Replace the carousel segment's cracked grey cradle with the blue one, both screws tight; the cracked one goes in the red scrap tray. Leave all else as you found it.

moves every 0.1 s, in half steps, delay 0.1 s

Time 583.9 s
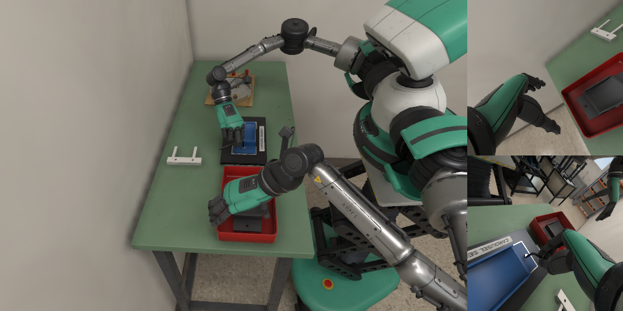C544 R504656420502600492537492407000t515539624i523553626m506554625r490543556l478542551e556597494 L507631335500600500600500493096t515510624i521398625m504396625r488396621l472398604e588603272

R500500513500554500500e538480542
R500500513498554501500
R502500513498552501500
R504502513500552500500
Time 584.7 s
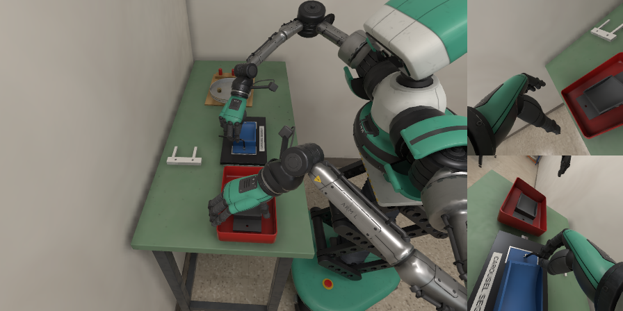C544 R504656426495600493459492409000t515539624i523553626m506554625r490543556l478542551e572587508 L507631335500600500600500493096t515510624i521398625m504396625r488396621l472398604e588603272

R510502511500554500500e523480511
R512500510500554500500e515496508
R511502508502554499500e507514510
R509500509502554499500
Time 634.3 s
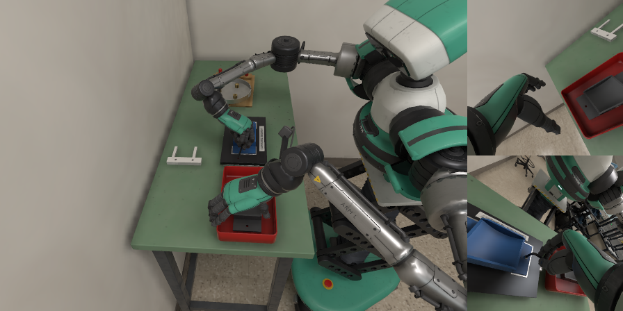C544 R509655416507599490596490474000t515538624i523553626m506554625r490543556l478542551e546603473 L506631335500600500600500493096t515510624i521398625m504396625r488396621l472398604e588603272

hold
hold
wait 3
R499502498
R501504497
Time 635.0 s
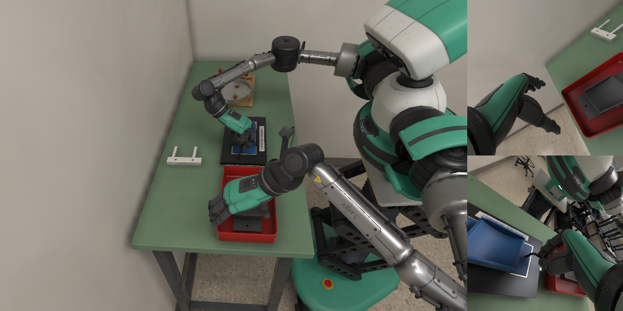C544 R509655416507599490596490474000t515538624i523553626m506554625r490543556l478542551e546604474 L507631335500600500600500493096t515510624i521398625m504396625r488396621l472398604e588603272

hold
R502500499
R502500499500496500500
R502502499500492500500
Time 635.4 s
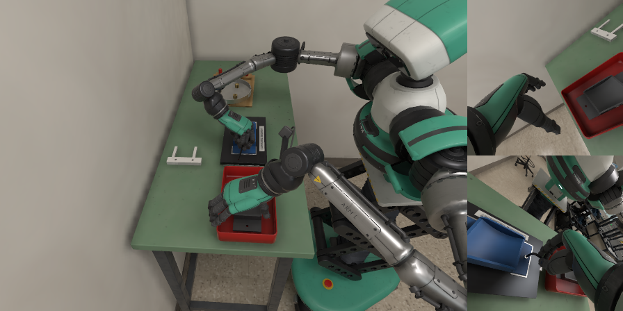C544 R510656416507599490596490474000t515538624i523553626m506554625r490543556l478542551e546604473 L507631335500600500600500493096t515510624i521398625m504396625r488396621l472398604e588603272

R500502500499500498500
R500500500499508498500
R502500499500496500500
R504500498501482502500
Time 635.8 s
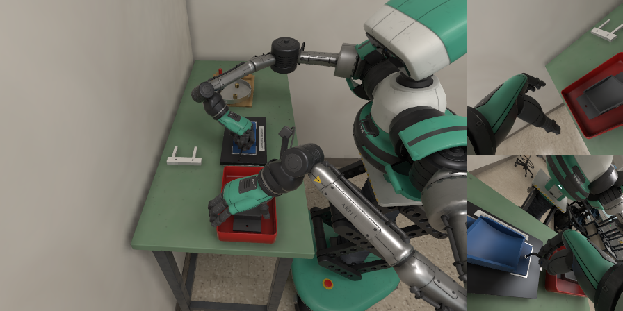C544 R510656416508599489596490474000t515538624i523553626m506554625r490543556l478542551e546604473 L507631335500600500600500493096t515510624i521398625m504396625r488396621l472398604e588603272

R500502500500498500500
R496502502500518500500
R499502503500506500500e503494507
R505500502500486500500
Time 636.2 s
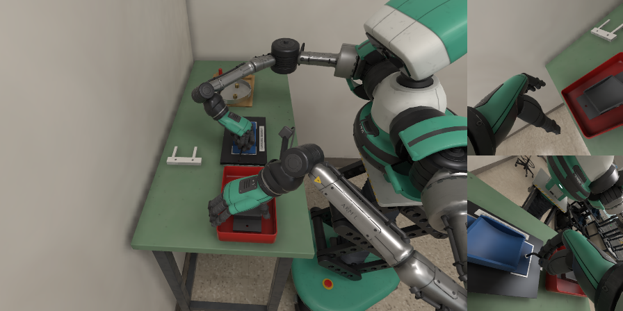C544 R509657416507599490596490474000t515538624i523553626m506554625r490543556l478542551e546605473 L507631335500600500600500493096t515510624i521398625m504396625r488396621l472398604e588603272

R502500499500494500500
R498500501500512500500
R495498503500524500500
R495498504500524500500
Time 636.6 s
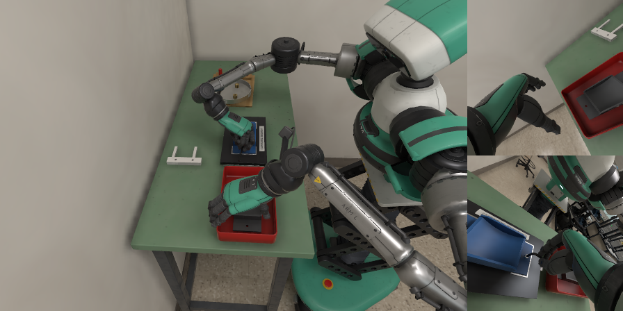C544 R509656416507599490596490473000t515538624i523553626m506554625r490543556l478542551e546604473 L507631335500600500600500493096t515510624i521398625m504396625r488396621l472398604e588603272

R497498504500516500500
R500500500
hold
hold
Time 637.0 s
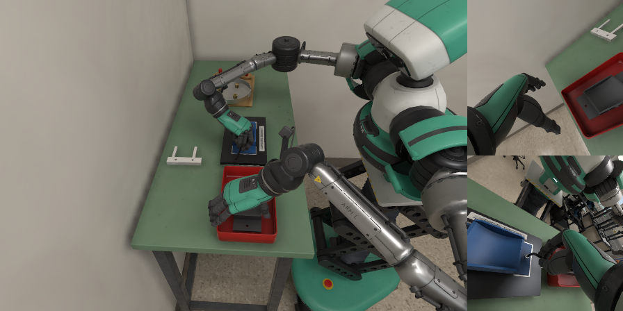C544 R509656416506599489593490464000t515538624i523553626m506554625r490543556l478542551e547605476 L507631335500600500600500493096t515510624i521398625m504396625r488396621l472398604e588603272

hold
R496498502500520500500
R491498504502542499500e514498538
R489498510501566497500e525496561
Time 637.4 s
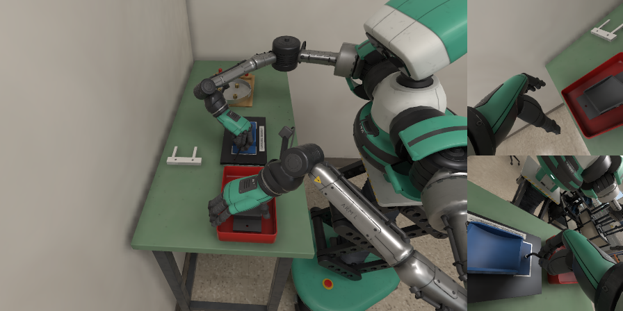C544 R508656416505599489589490455000t515538624i523553626m506554625r490543556l478542551e547605477 L507631335500600500600500493096t515510624i521398625m504396625r488396621l472398604e588603272

R486498513501582497500e538496579
R488498517501592497500e549494587
R491498518501594497500e558490587
R492498520499594498500e561484579
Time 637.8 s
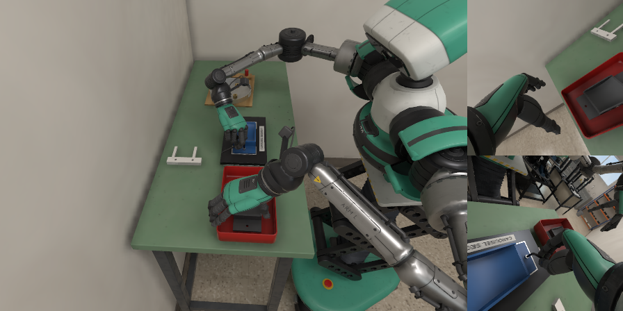C544 R505657419500599489546491412000t515538624i523553626m506554625r490543556l478542551e555604492 L507631335500600500600500493096t515510624i521398625m504396625r488396621l472398604e588604272

R494500521499594498500e564480571
R500500522498594496500e563472561
R503498521498592496500e559460549
R506498517499580498500e546452531
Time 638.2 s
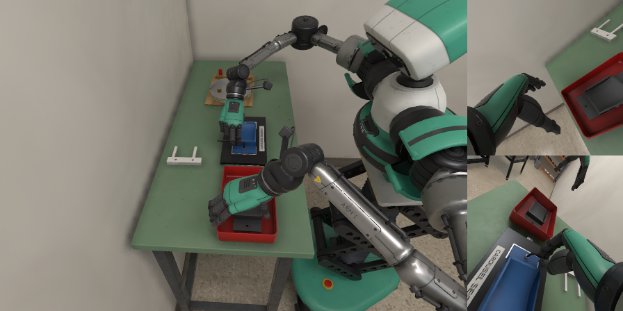C544 R504657424495600492479491403000t515538624i523553626m506554625r490543556l478542551e568599507 L507631335500600500600500493096t515510624i521398625m504396625r488396621l472398604e588603272

R509498514499570498500e532450516
R510498511499564498500e525448506
R512500510497562499500e517454498
R512500510499560498500
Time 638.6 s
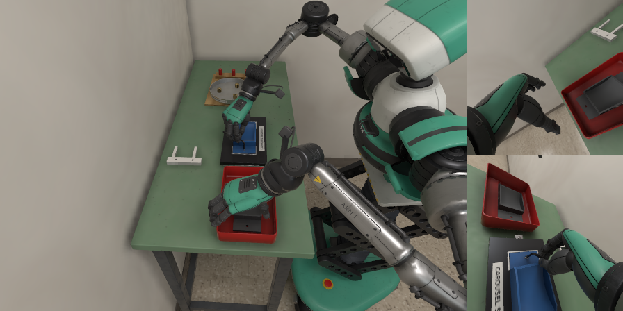C544 R506657427493600494433491427000t515538624i523553626m506554625r490543556l478542551e575589511 L507631335500600500600500493096t515510624i521398625m504396625r488396621l472398604e588604272

R513500509499562498500
R515502508502574499500
R517500507502586499500e468496475
R520500504500592500500e450482453
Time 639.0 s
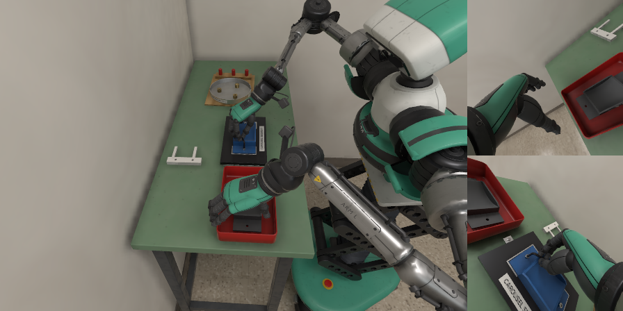C544 R508657429492600498405491469000t515538624i523553626m506554625r490543556l478542551e576586511 L507631335500600500600500493096t515510624i521398625m504396625r488396621l472398604e588604272

R520500499501594502500
R521500497502594499500
R522500494501594497500e430490410
R520500490503594496500e433496403
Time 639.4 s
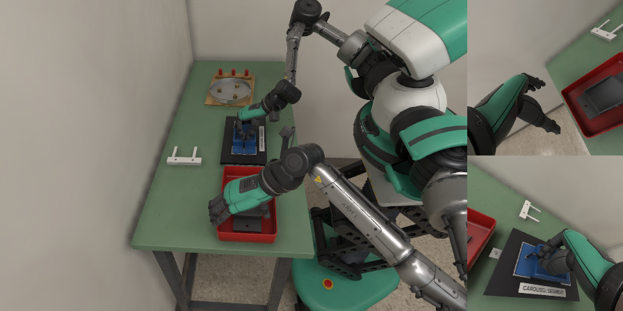C544 R513657430491600503407491537000t515538624i523553626m506554625r490543556l478542551e564583499 L507631335500600500600500493096t515510624i521398625m504396625r488396621l472398604e588603272

R517498485504594498500e440500400
R515500481503594496500e454484396 Le501496497
R515500480503590496500e473462393
R510500484501574497500e486466411
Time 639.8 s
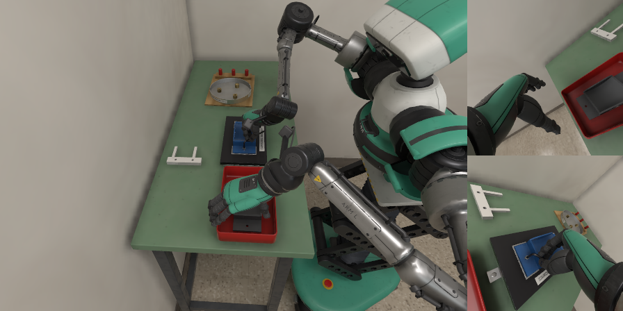C544 R516657427496600508452491587000t514538624i523552626m506554625r490543556l478542551e552581479 L507631335500600500600500493096t515510624i521398625m504396625r488396621l472398604e588603272

R505498487501554497500e497468435
R503500492501530497500e499484461
hold
hold
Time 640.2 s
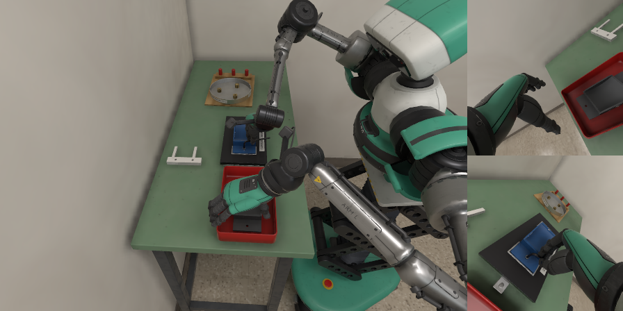C544 R517657425499600510484490598000t515538624i523553626m506554625r490543556l478542551e551574465 L507631335500600500600500493096t515510624i521398625m504396625r488396621l472398604e588603272

hold
hold
R500498500
R500496500
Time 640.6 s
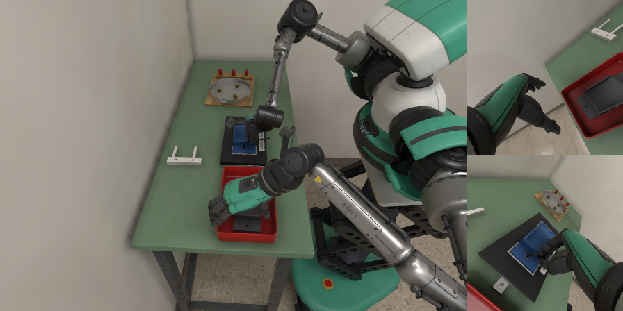C544 R517656425499600510483490598000t515538624i523553626m506554625r490543556l478542551e551574465 L507631335500600500600500493096t515510624i521398625m504396625r488396621l472398604e588603272

R500492500
R500488500500502500500
R501486502500498500500
R500488504500478500500
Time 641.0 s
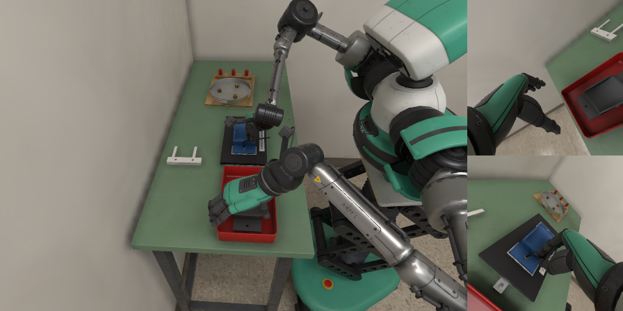C544 R517655425500600510484490598000t515538624i523553626m506554625r490543556l478542551e551574465 L507631335500600500600500493096t515510624i521398625m504396625r488396621l472398604e588603272

R498492510500454500500t504516494i498492497m499491495
R494494519500424500500e530472557
R489494523499398503500e545472585
R485492520499386503500e559482607
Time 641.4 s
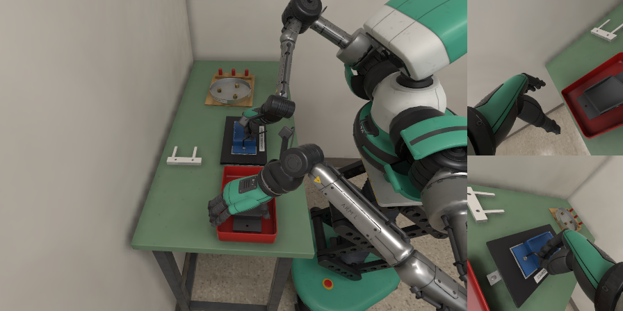C544 R516653427496600509444491582000t516538624i523553626m506553625r490543556l478542551e555570472 L506631335500600500600500493096t515510624i521398625m504396625r488396621l472398604e588603272

R483494515501384502500e567498616
R478492509500384500500t502516494m500493496e571534628
R478494504498386501500e575552622
R479496503499396503500e565546588
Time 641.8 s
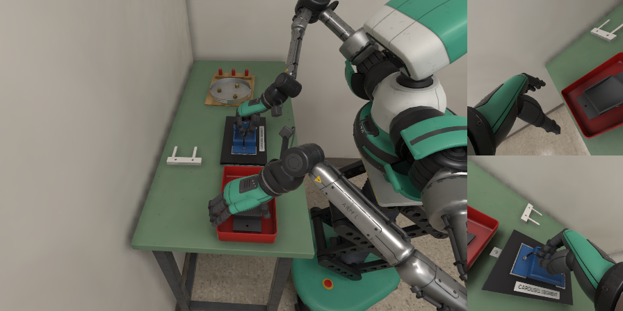C544 R511652430492600503401492511000t516538624i523553626m506553624r490543556l478542551e568571496 L507631335500600500600500493096t515510624i521398625m504396625r488396621l472398604e588603272

R483498497499408503500e549526554
R484498494498418501500e529514528
R486498494498430501500e515504513
R488496493496438502500e502516508
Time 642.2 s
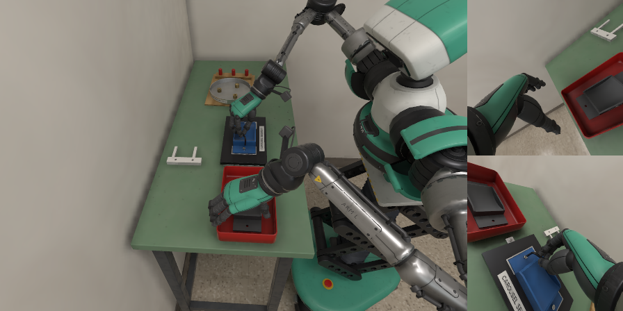C544 R508652429492600497415492448000t516538624i523553626m506553624r490543556l478542551e578577509 L507631335500600500600500493096t515510624i521398625m504396625r488396621l472398604e588603272

R488496493496442502500t501516494m500493497e491546513
R489498492498442501500e481576516
R493500490500434500500e473588509 Le500500500
R494500487500424500500e464586495
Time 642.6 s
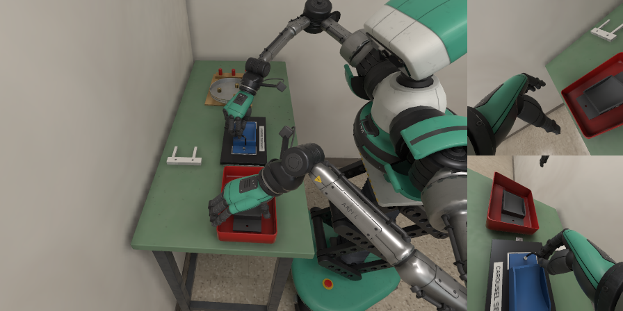C544 R506652427494600493446491416000t516538624i523553626m507553625r490543556l478542551e577585511 L507631335500600500600500493096t515510624i521398625m504396625r488396621l472398604e588603272

R495498485498416501500e453574476
R498500479498402501500e435550449
R506500475500390500500e420530423
R511500472500384500500e419518406
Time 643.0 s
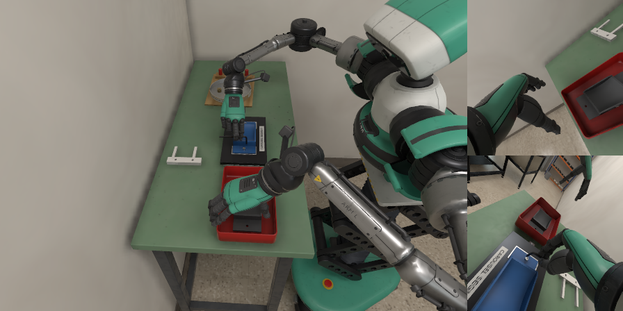C544 R506652423500600491510491401000t516538624i523553626m507553625r490543556l478542551e566600506 L507631335500600500600500493096t515510624i521398625m504396625r488396621l472398604e588603272

R515502475501384502500e424510394
R519500480501384502500e435500389
R523500484503392501500e451488395
R520502490503416501500e469488422
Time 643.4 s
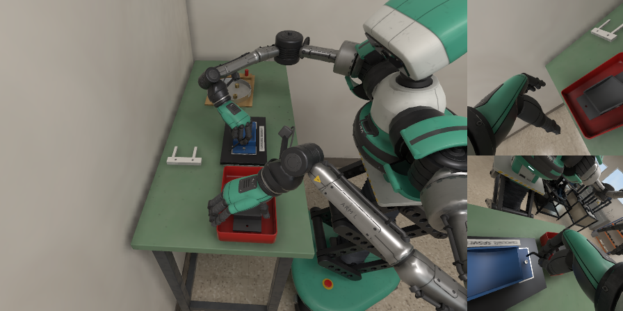C544 R510652418507599492581490443000t516538624i523553626m507553625r490543556l478542551e551603485 L506631335500600500600500493096t515510624i521398625m504396625r488396621l472398604e588603272

R513498496503446501500
R507500501504474500500
R501498502
hold
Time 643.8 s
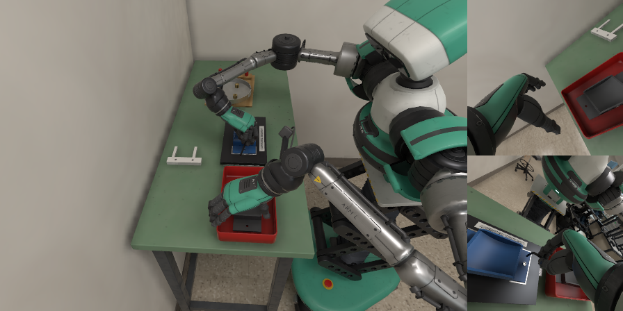C544 R512652417510599496596490474000t516538624i523553626m507553625r490543556l478542551e546602474 L507631335500600500600500493096t515510624i521398625m504396625r488396621l472398604e588603272

hold
hold
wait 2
R492510497496494502500
R483520493495488503500
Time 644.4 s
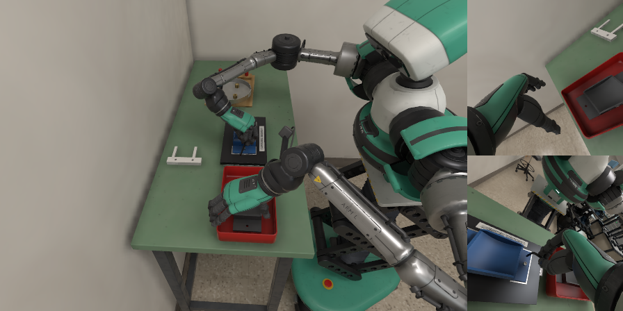C544 R512652417509599497596490473000t516538624i523553626m507553625r490543556l478542551e546602474 L507631335500600500600500493096t515510624i521398625m504396625r488396621l472398604e588603272

R486518494496490502500
R491508495498494501500
hold
hold
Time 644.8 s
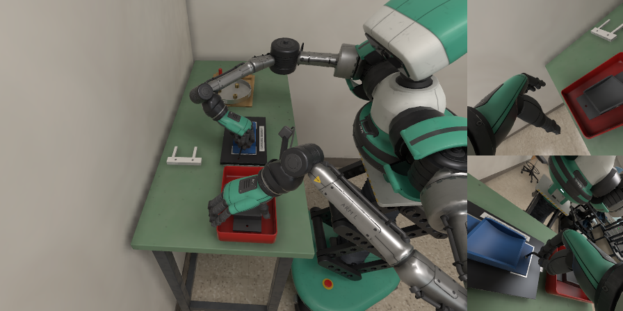C544 R509655416509599494597490480000t516538624i523553626m507553625r490543556l478542551e545604469 L506631335500600500600500493096t515510624i521398625m504396625r488396621l472398604e588603272

hold
hold
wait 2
R501500502498500501500
hold
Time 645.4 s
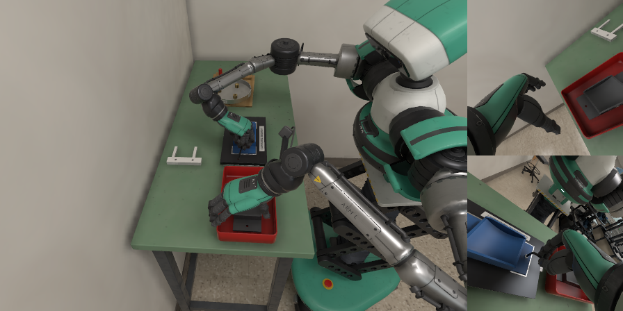C544 R509655416509599494598490480000t516538624i523553626m507553625r490543556l478542551e545604469 L507631335500600500600500493096t515510624i521398625m504396625r488396621l472398604e588603272

Rt500516494i499492497
hold
hold
R501500497
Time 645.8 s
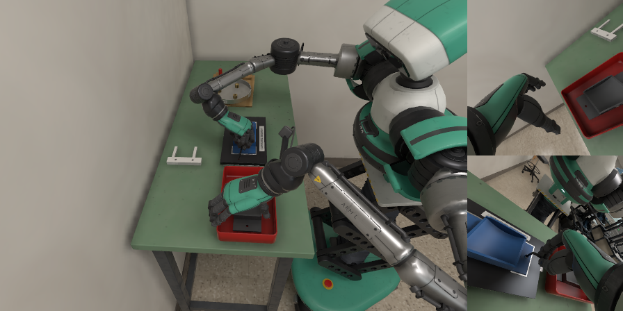C544 R509655416508599494598491480000t515538624i524553626m507553625r490543556l478542551e545604470 L507631335500600500600500493096t515510624i521398625m504396625r488396621l472398604e588603272

R501502497
R502504499
R502502499
R502502499500494500500
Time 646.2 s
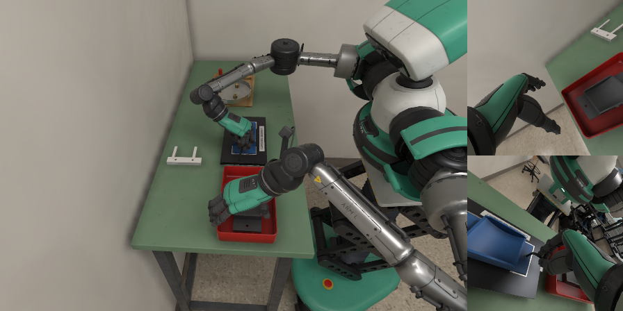C544 R509656416508599494598491481000t515538624i524553626m507553625r490543556l478542551e545604470 L507631335500600500600500493096t515510624i521398625m504396625r488396621l472398604e588603272

R502500499500490500500
R500500500502500499500
R500500500500508500500
R502502499500496500500
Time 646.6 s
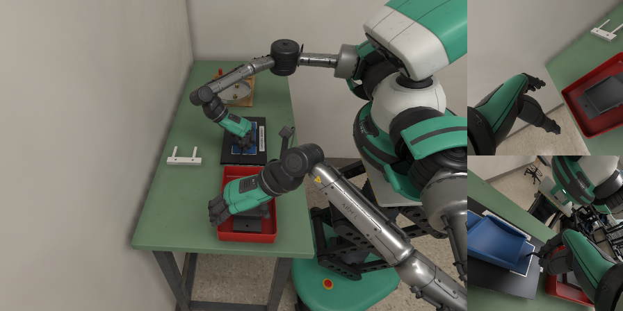C544 R509656416509599494598490482000t515538624i524553626m507554625r490543556l478542551e545604469 L507631335500600500600500493096t515510624i521398625m504396625r488396621l472398604e588603272

R503502501500484500500
R500502500500498500500e501494497
R496502502500518500500
R499500503500506500500t502516494m498491495
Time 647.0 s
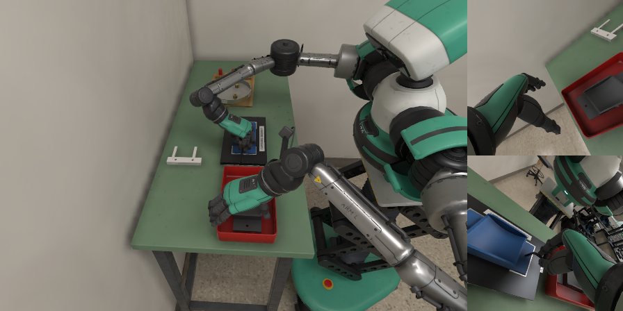C544 R509656416509599494598490484000t515538624i524553626m507554625r490543556l478542551e545604468 L507631335500600500600500493096t515510624i521398625m504396625r488396621l472398604e588603272

R505502502500486500500
R502500499500494500500
R497500499500512500500
R495500503500522500500
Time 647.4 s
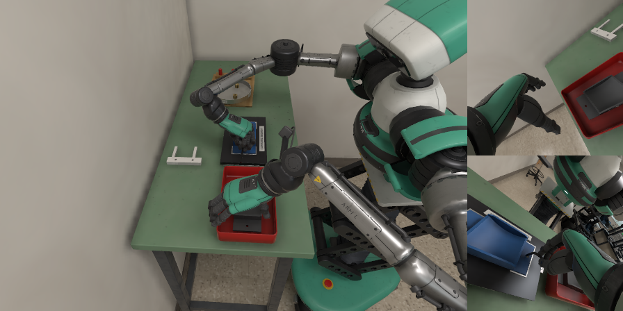C544 R510657416509599495598490484000t515538624i524553626m506553625r490543556l478542551e545604468 L507631335500600500600500493096t515510624i521398625m504396625r488396621l472398604e588603272

R495500504500524500500
R497500504498516501500
R498500501498506501500
hold
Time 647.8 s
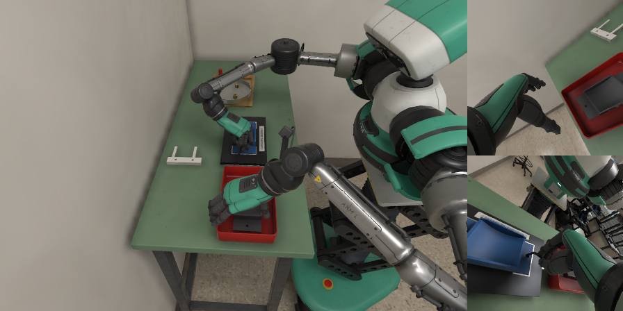C544 R509657416508599493595491471000t515538624i524553626m506553625r490543556l478542551e546605472 L507631335500600500600500493096t515510624i521398625m504396625r488396621l472398604e588603272

hold
hold
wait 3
R500498500
R500494500
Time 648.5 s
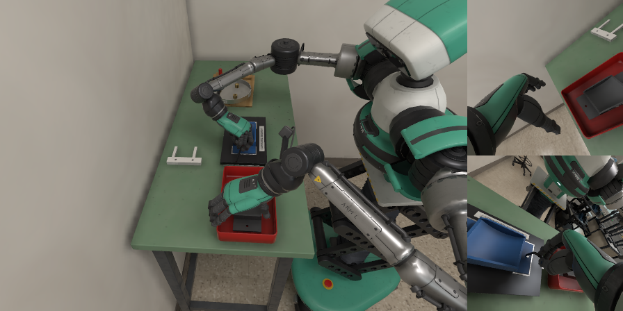C544 R509657416508599493595491471000t515538624i524553626m506553625r490543556l478542551e546605472 L507631335500600500600500493096t515510624i521398625m504396625r488396621l472398604e588603272

R502492499
R503490501m500492496
R501488502
R503484501500498500500
